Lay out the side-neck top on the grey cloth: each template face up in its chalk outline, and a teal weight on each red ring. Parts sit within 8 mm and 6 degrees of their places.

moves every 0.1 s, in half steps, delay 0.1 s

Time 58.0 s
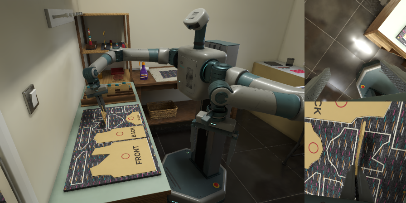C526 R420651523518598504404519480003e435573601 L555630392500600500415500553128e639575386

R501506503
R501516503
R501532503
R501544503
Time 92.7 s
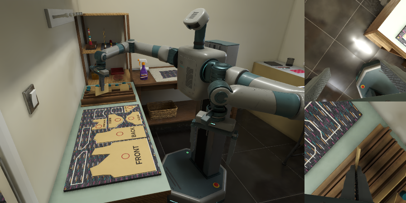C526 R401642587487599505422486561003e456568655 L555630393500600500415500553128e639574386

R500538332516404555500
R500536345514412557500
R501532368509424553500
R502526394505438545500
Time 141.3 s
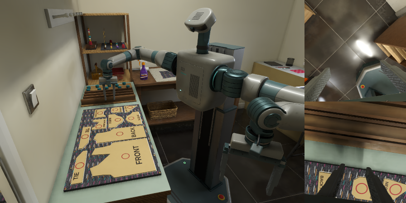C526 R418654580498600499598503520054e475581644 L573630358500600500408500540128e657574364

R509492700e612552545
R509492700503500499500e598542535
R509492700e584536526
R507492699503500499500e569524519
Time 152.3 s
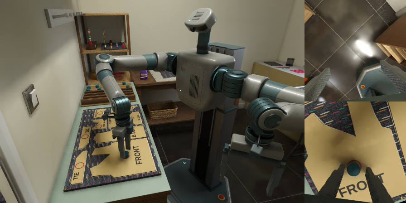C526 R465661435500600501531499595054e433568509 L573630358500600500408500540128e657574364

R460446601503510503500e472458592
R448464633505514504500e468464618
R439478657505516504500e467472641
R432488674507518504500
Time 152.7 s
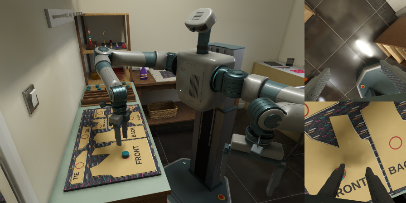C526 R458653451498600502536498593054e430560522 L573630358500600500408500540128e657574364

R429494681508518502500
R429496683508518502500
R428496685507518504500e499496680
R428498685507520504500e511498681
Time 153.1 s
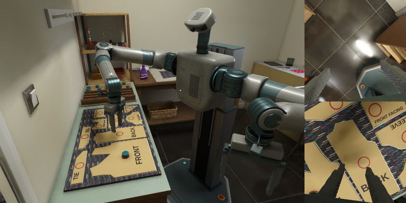C526 R447652478497600506545496589054e425558548 L573630358500600500408500540128e657574364

R430496686507520504500e524500681
R430498686507520504500e535508685
R428498685506518506500e547514680
R427498687506518506500e559520675
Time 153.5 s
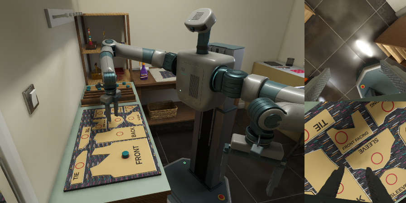C526 R436652506495600509554495584054e428558577 L573630358500600500408500540128e658575364

R428498685506518506500
R427498687508520507500
R426498684508520507500
R428498685508520507500
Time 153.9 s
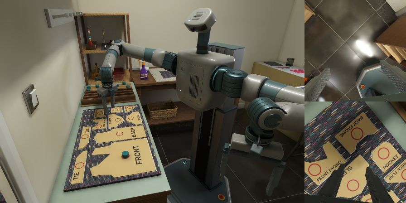C526 R425652535494599512563495578054e439562605 L573630358500600500408500540128e658574364

R426496684506518506500e593540625
R426496686506518506500
R426496686506518506500
R427498687508518509500
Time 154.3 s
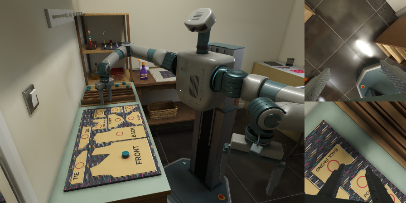C526 R413651563492599515570494571054e453569626 L573630358500600500408500540128e657574364

R426496684508518509500
R426496686508520509500
R426496686508520509500
R426496686508518509500
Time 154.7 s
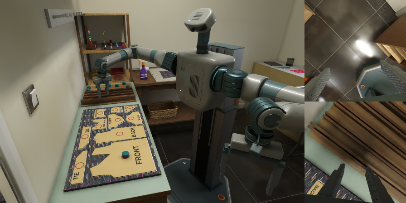C526 R402651591490598519577495564054e466576638 L573630358500600500408500540128e657574364

R426494686508518509500
R426494686506518508500
R426494686505518510500e517510507
R428496679505518510500e504506499
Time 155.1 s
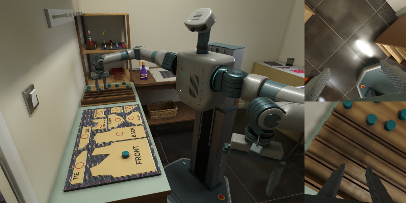C526 R391651620489597522583496555054e473580643 L573630358500600500408500540128e657574364

R433500668507516511500
R440506645508514509500
R450514621506512508500
R463518585
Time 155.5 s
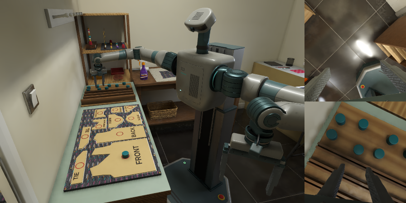C526 R381652645488596525588499548054e473580643 L573630358500600500408500540128e657574364

R474520557505506506500
R486518531
R491512514
hold
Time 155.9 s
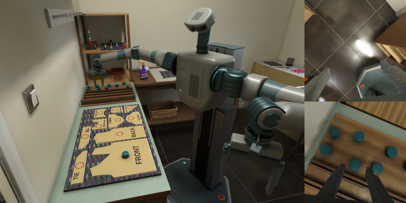C526 R377656654487595527589500545054e470579641 L573630358500600500408500540128e657574364

R500502500
hold
hold
hold
hold
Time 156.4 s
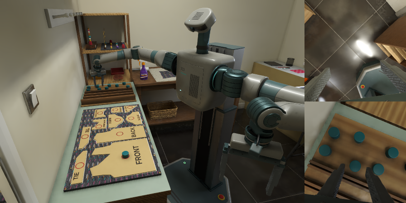C526 R377657654486595528589500545054e470579641 L573630358500600500408500540128e657574364

hold
hold
R503498499
hold
hold
R503496499
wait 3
R499506502
R498518506
R494534513
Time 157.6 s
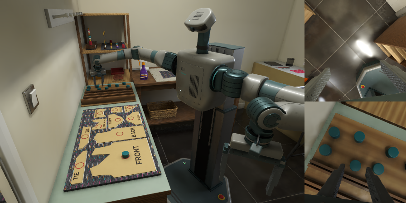C526 R377657654486595528589500545054e470579641 L573630358500600500408500540128e657574364

R493546517
R493546517
R494536513
R498522508
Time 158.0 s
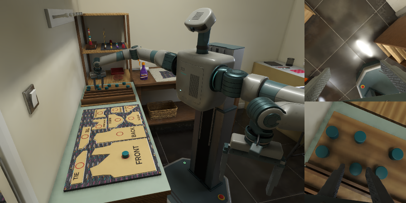C526 R376663656486595528589500545054e467578639 L573630358500600500408500540128e657574364

hold
hold
R502498501
hold
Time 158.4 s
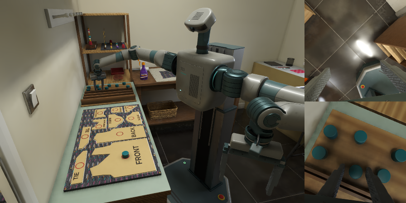C526 R375666657486595528589500545054e466578638 L573630358500600500408500540128e657574364

R502498501500500500460
R502498501500500500460
R502496501500500500460
R502496501500500500490
R503496499500500500490
R503496499500500500490
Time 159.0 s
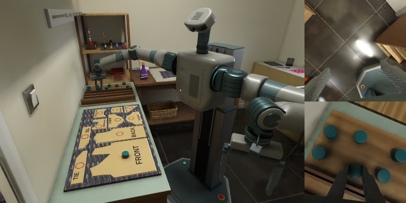C526 R375666657486595528589500545033e466578638 L573630358500600500408500540128e657574364

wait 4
R503486499
R502472494
R505452478500498500500
R509436459
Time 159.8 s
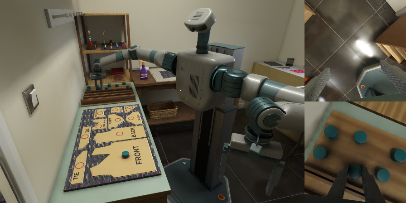C526 R375664657486595528589500545033e467578638 L573630358500600500408500540128e657574364

R514432429500496500500
R518438401500494500500
R522452369500492500500
R528468343500490500500
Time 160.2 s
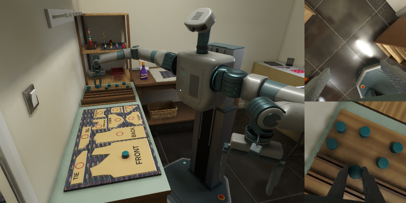C526 R377655646486595528588500547033e469578640 L573630358500600500408500540128e657574364

R531478325498488499500
R532484315498488499500
R533486311499488497500
R532488309499488497500
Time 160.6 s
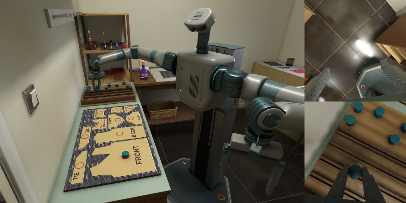C526 R381652619484595527585500552033e468577640 L573630358500600500408500540128e657574364

R534490309499488497500
R534490308496488499500e430472434
R534490309498488499500e426464427
R534488309498488499500
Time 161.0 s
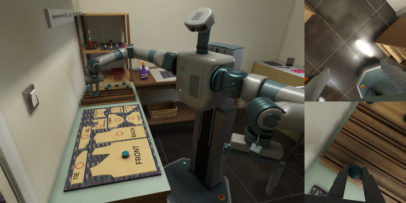C526 R385650590483595526582499558033e459574632 L573630358500600500408500540128e657574364

R534488309498488499500
R534488309498488499500
R533490311498488499500
R533488311498488499500e421472371
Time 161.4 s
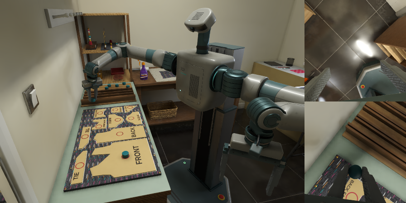C526 R390649560481595524578500563033e447569618 L573630358500600500408500540128e657574364

R533488311498488499500e426470362
R533488311498488499500e431470351
R533488311498488499500e438478343
R533488311500488500500e447480339
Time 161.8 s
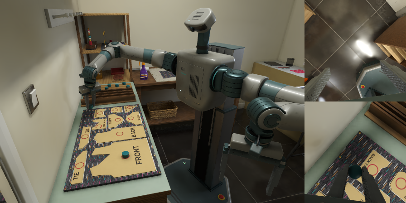C526 R394647531480595523574500567033e434564598 L573630358500600500408500540128e657574364

R533488313500486500500e456486331
R533488311500486500500e467488331
R531488311498488499500e477492325
R533488311498488499500e487496324
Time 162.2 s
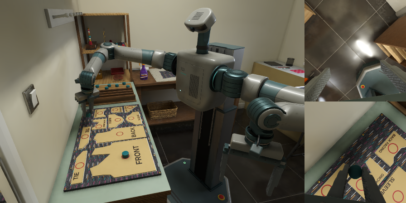C526 R399646501479595522569499572033e427561572 L573630358500600500408500540128e657574364

R531488313497488501500e499498322
R533488313499488502500e510502319
R533488313499488502500e522502320
R533488313499488502500e533508318
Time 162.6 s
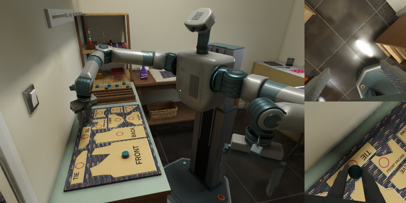C526 R403644472477595521565499576033e425561545 L573630358500600500408500540128e658574364

R533488313497486501500e544512323
R530490317497486501500e556518327
R528496329497488501500e564524334
R527508345499490502500e571534344
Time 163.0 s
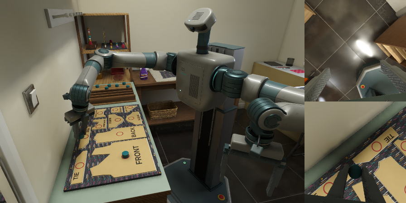C526 R408643443476595519559499580033e431562517 L573630358500600500408500540128e658574364

R523526373499492502500e568542368
R516544402499492504500e559546397
R509566436
R504580466
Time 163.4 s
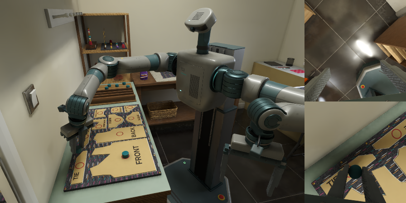C526 R411647422475595518556499583033e441567495 L573630358500600500408500540128e657574364

R502582486
R499574496
R500556500
R501538503
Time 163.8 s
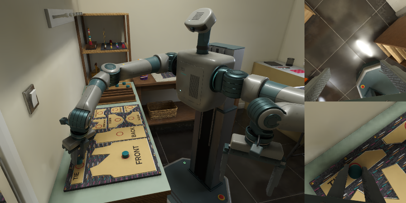C526 R411660419474595518555500584033e445576489 L573630358500600500408500540128e657574364

R501520504
R501510504500500500521
hold
hold
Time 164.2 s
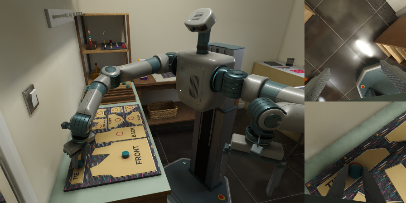C526 R411664419474595518555500584049e445579489 L573630358500600500408500540128e658574364

hold
R501498503
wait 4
R500498506
hold
hold
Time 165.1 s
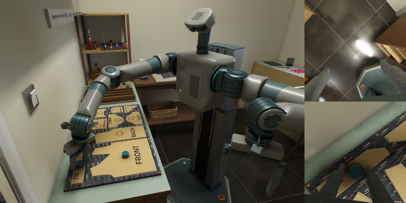C526 R411664419474595518555499584054e445580489 L573630358500600500408500540128e657574364

hold
hold
R501486504
R500472508
R495452522e488466517 Le499500497
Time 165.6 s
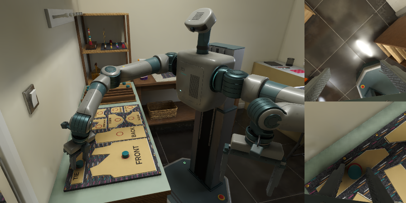C526 R411664419474595518555499584054e445579489 L573630358500600500408500540128e657574364

R491440541
R484436571501500503500
R476442599
R468458630503500503500e441454618
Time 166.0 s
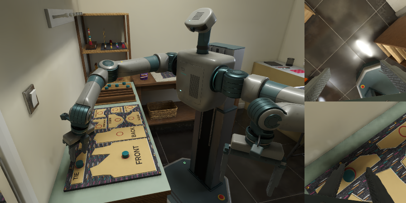C526 R410655426473595518555500584054e441573495 L573630358500600500408500540128e657574364

R462472656503500503500e438460634
R459484672503500503500e441468649
R456490681503502503500e449472658
R455492685503502503500e459478661
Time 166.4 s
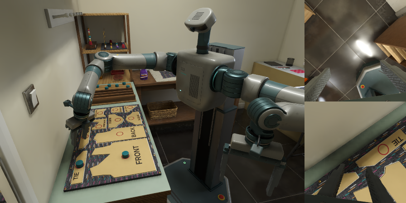C526 R404651449471594519554500584054e431566515 L573630358500600500408500540128e657574364

R455494687505502504500e469482666
R457492688505500504500e479486663
R457494688505500504500e489490664
R457492688503500505500e499490665
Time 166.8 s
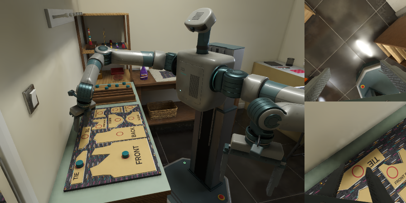C526 R397650477469593521555500584054e425562541 L573630358500600500408500540128e658574364

R455494687503500505500e509494662
R455494687503500505500e519498663
R455494687505500504500e527504657
R457494688505502504500e536510655
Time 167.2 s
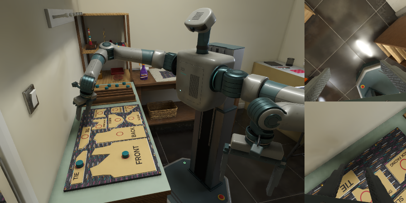C526 R389649506466591522554501584054e426561568 L573630358500600500408500540128e658574364

R455492687505502504500e545508652
R455494687505502506500e553514648
R455492685e560520644
R455494685505500506500e565524635
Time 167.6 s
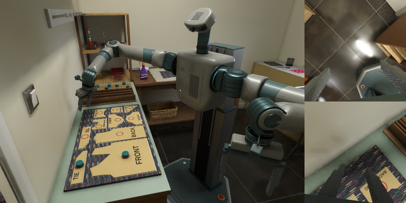C526 R382648535464590524555500584054e433562593 L573630358500600500408500540128e658575364

R455494685505500506500e571528629
R455494685505500506500e576526620
R455492685505500506500e577530610
R455492685505500506500e576534599
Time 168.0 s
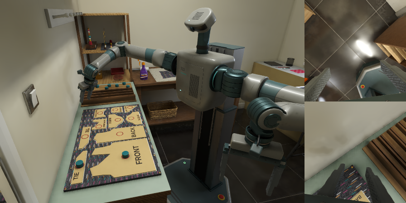C526 R375647563462589525555500584054e444566614 L573630358500600500408500540128e657574364

R457492686505500506500e579532591
R455492687
R457494686505500506500
R455494685505500506500
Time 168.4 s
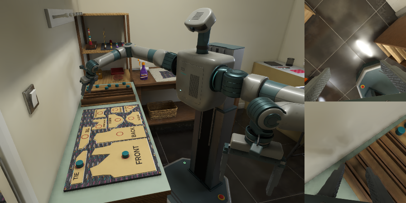C526 R368646592460588526555500584054e456571629 L573630358500600500408500540128e657574364

R455492685504500508500
R455492685504502508500
R458494684
R461500674505502506500
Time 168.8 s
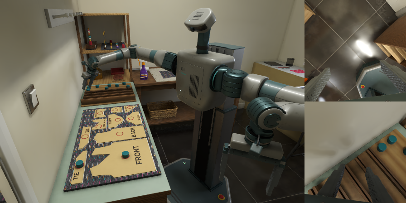C526 R361646620457586528555500584054e465576637 L573630358500600500408500540128e657574364

R464508658505500506500
R469522633
R474536605503500505500
R483544570
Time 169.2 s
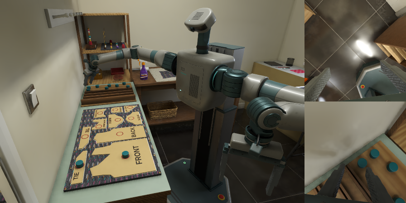C526 R355648644456585529555500584054e468578639 L573630358500600500408500540128e657574364

R489548543
R495542522
R500532508
R501518503
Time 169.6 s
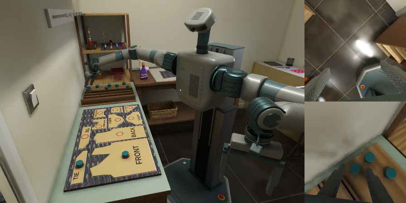C526 R353655652455584529555500584054e466578638 L573630358500600500408500540128e657574364

hold
hold
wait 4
R503498497
hold
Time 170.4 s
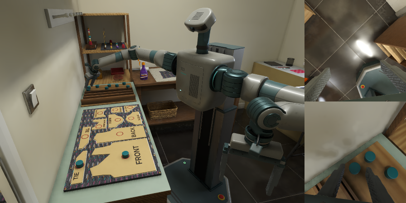C526 R353657652455584530555500584054e466578638 L573630358500600500408500540128e657574364

R503496497
R503496499
hold
hold
R497506503
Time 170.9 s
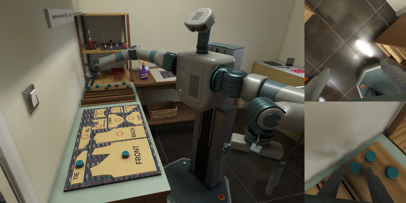C526 R353657651455584530555500584054e466578638 L573630358500600500408500540128e657574364

R492514506
R482530511
R476540516
R476540518
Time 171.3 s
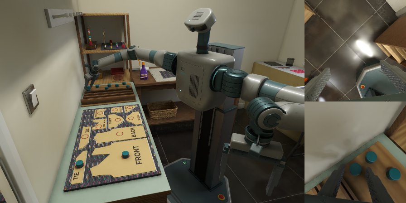C526 R351660652455584529555500584054e464578636 L573630358500600500408500540128e657574364

R481532515
R489518509
hold
hold
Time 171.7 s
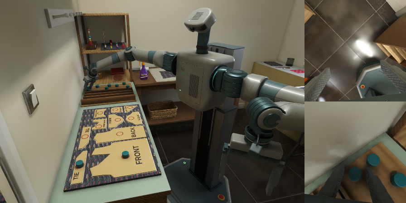C526 R348665655455584530555500584054e459579632 L573630358500600500408500540128e657574364

hold
hold
R500496500502500501460
R502496501502500501460
R503496499500500500460
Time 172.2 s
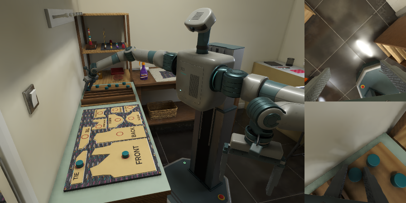C526 R348666655455584530555500584032e458579632 L573630358500600500408500540128e657574364

hold
hold
hold
R503486499
R504474495
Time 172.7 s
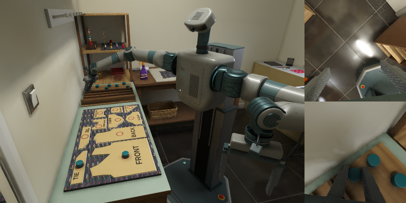C526 R348666655455584530555500584033e458579632 L573630358500600500408500540128e657574364

R508454481
R512438462
R520434435
R528438408
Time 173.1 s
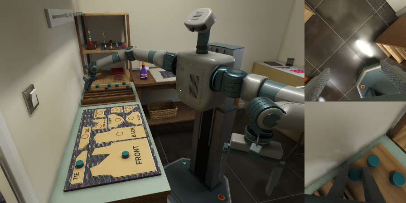C526 R349661652455584530555500584033e460578633 L573630358500600500408500540128e657574364

R538454378
R543468354
R548480337
R551486327
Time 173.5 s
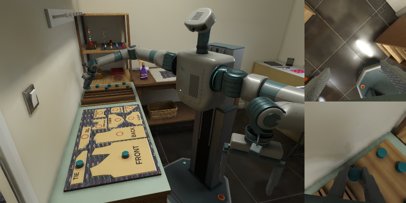C526 R353653636455584530555500584033e464577637 L573630358500600500408500540128e657574364

R553490322
R554492320e457484464 Le497500501
R554492318e448482451
R554492320e441476442
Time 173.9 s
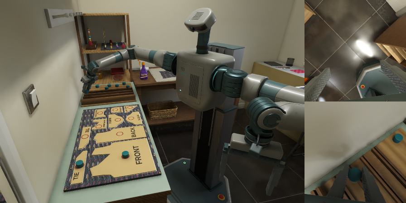C526 R361652609454584530555500583033e461576634 L573630358500600500408500540128e657575364

R556494320e433476431
R556492320
R554492320
R556494320
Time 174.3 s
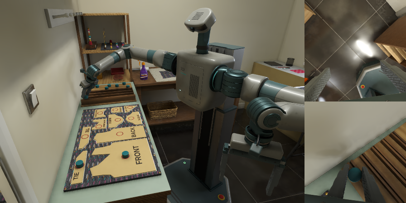C526 R368650581454584530555500583033e452573625 L573630358500600500408500540128e657575364

R554494320e420478381
R555494322e423476371
R553492322
R555490322
